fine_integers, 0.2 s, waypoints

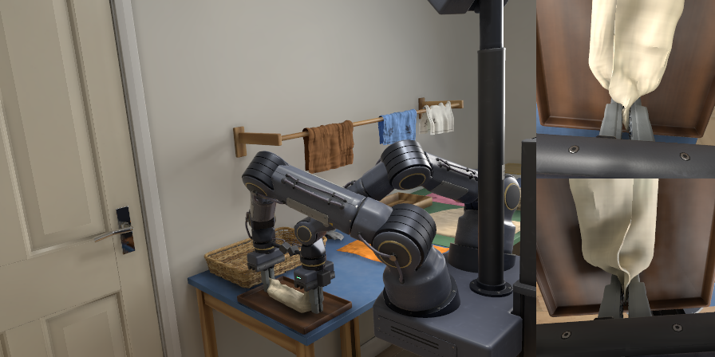R 360 178 24, -1 0 -100, -1 -100 0, 5. L 565 175 24, 0 0 -100, 1 100 0, 6. Base. Camera -471 996 631, 75 -63 -20, -65 -76 -9
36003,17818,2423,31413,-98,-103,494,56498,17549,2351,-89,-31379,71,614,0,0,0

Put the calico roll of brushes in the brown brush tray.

35891,17791,2148,31405,-111,-112,489,56488,17522,2056,-106,-31388,67,550,5,-21,1
